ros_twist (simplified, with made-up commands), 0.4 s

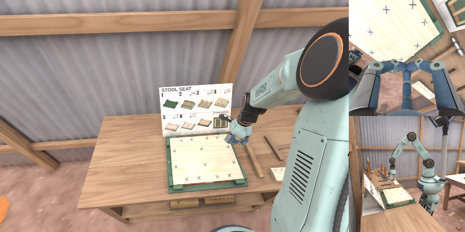R 419 -112 940, 0 0 -100, 30 -96 0, 0, tips 0 -8 133, 7 4 133, -7 4 133. Base. Head -5 48. Camera 48 203 1564, 67 -6 -74, -9 -100 0

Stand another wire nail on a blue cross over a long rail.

twist: {linear: {x: -0.125, y: -0.162, z: 0.000}, angular: {x: 0.01, y: 0.01, z: 0.90}}
gripper: {position: 0.000}
thumb: {thumb_x: 0.000, thumb_y: 0.000, thumb_z: 0.000}
index: {index_x: 0.000, index_y: 0.000, index_z: 0.000}
middle: {middle_x: 0.000, middle_y: 0.000, middle_z: 0.000}
cmd_vel: {linear: {x: 0.000, y: 0.000}, angular: {z: 0.000}}
head: {pan: 0.00, tilt: 0.00}
